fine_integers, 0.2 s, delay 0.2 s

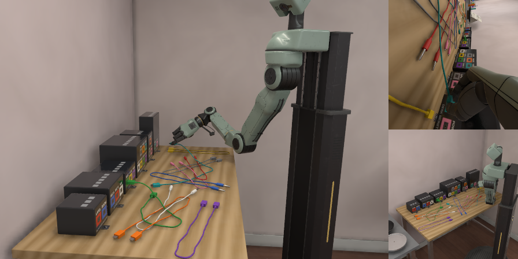R 373 -574 71, 60 -51 -62, 66 75 3, 4, tips 19 39 148, 22 72 150, 8 54 76, -13 51 68. Base. Camera 862 1182 525, -32 -93 -20, -95 32 1
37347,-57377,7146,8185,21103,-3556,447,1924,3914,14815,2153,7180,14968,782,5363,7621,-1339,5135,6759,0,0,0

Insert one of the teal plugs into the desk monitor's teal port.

40392,-58779,6448,5427,21856,-1971,0,2215,6129,14071,2516,5030,14145,776,5317,7666,-1335,5056,6818,0,0,-1
